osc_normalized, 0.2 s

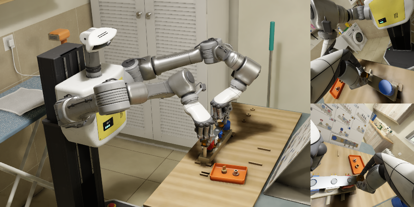R 598 -99 106, 3 -1 -100, 84 -54 3, 9, tips 16 32 134, 17 67 135, 7 48 67, -11 47 60. L 597 58 107, -1 -4 -100, 61 79 -4, 9, tips 16 -33 134, 16 -68 136, 7 -49 67, -11 -47 60. Base. Camera 1183 -1477 954, -45 79 -42, 88 47 -6

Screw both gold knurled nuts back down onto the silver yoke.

[-0.002, -0.003, 0.000, 0.005, -0.002, -0.298, 1.00, 0.000, 0.000, 0.000, 0.000, 0.000, 0.000, 0.000, 0.000, 0.000, 0.000, 0.000, 0.000, -0.005, 0.000, -0.005, -0.009, 0.001, -0.287, 1.00, 0.000, 0.000, 0.000, 0.000, 0.000, 0.000, 0.000, 0.000, 0.000, 0.000, 0.000, 0.000, 0.000, 0.000, 0.000]
